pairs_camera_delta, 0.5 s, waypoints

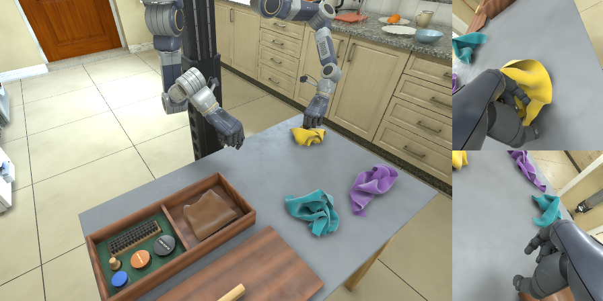R 14 -20 838, 3 76 65, 92 24 -31, 22, tips 15 21 125, 16 73 125, 6 44 74, -10 40 66, -22 39 60. L 352 -99 1089, 1 78 63, 58 -52 63, 19, tips 15 -23 125, 15 -71 126, 7 -44 74, -10 -40 66, -21 -39 59. Base. Camera 654, -3 -76 -65

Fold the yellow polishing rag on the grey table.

R: position x=+1 y=+0 z=+0 thumb thumb_x=+0 thumb_y=+0 thumb_z=-1 index index_x=+0 index_y=+0 index_z=+0 middle middle_x=+0 middle_y=+0 middle_z=+0 ring ring_x=+0 ring_y=+0 ring_z=-1 little little_x=+0 little_y=+0 little_z=+0 | L: position x=+0 y=+3 z=+3 rotation rx=-0.3 ry=-0.1 rz=+0.2 grip=-18 thumb thumb_x=+0 thumb_y=-7 thumb_z=+0 index index_x=+1 index_y=+13 index_z=+0 middle middle_x=+0 middle_y=+0 middle_z=+0 ring ring_x=+0 ring_y=+1 ring_z=+0 little little_x=+0 little_y=+0 little_z=+0 | base forward=+0 left=+0 turn_left=+0.0
